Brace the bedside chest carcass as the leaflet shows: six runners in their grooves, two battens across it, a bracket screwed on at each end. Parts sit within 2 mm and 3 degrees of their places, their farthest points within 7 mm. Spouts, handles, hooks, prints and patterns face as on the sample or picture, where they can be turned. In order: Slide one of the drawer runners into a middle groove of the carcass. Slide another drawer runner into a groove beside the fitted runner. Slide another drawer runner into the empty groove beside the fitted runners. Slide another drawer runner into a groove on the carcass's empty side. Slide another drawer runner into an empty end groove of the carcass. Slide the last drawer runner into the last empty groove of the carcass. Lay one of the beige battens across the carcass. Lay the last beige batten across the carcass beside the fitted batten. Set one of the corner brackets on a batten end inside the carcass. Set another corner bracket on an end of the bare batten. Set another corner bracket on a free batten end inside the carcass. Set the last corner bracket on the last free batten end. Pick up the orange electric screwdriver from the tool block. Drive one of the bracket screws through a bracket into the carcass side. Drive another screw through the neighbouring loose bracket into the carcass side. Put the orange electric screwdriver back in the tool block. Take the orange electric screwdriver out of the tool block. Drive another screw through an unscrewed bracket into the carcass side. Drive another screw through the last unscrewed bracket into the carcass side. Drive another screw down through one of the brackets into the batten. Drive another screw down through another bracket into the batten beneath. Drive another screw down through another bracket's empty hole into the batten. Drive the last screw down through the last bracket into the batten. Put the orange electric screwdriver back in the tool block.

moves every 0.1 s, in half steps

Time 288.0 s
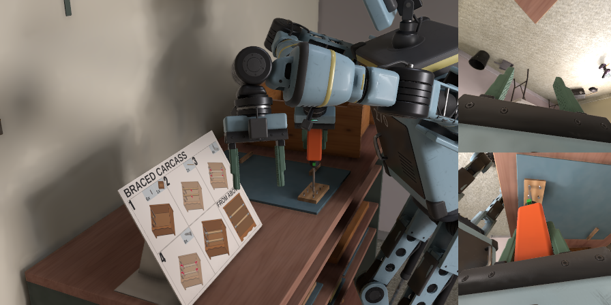C521 R558642625506594534401500517042e540572679 L511607478505593464599499511070e583571508

hold
R500502502
R500506502
R500504502
R502502502
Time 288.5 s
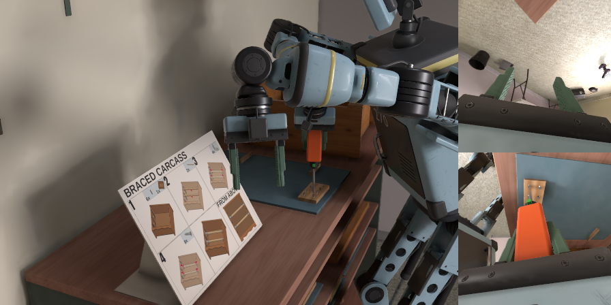C521 R558643625506594534401500517042e539572680 L511607478505593464599499511070e583571508

hold
R500500500
hold
hold
